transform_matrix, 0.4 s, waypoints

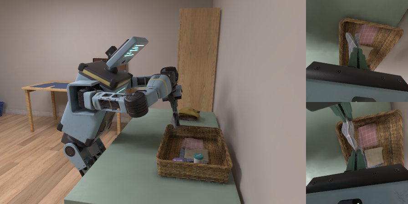R 512 -54 248, 20 27 -94, 98 0 20, 3. L 510 42 248, 21 -20 -96, 98 -1 21, 3. Base. Camera 616 -1330 622, -18 95 -25, 98 19 1
right matrix: -0.051 0.979 0.198 0.512 0.964 -0.004 0.267 -0.054 0.262 0.204 -0.943 0.248; gripper: 0.003
left matrix: 0.055 0.977 0.206 0.510 0.980 -0.014 -0.198 0.042 -0.191 0.213 -0.958 0.248; gripper: 0.003
base: 0.000 0.000 0.000

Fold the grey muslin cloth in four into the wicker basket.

right matrix: -0.058 0.979 0.196 0.513 0.964 0.004 0.268 -0.053 0.261 0.204 -0.943 0.248; gripper: 0.001
left matrix: 0.056 0.977 0.206 0.509 0.980 -0.014 -0.199 0.043 -0.192 0.213 -0.958 0.248; gripper: 0.001
base: 0.002 -0.003 0.000
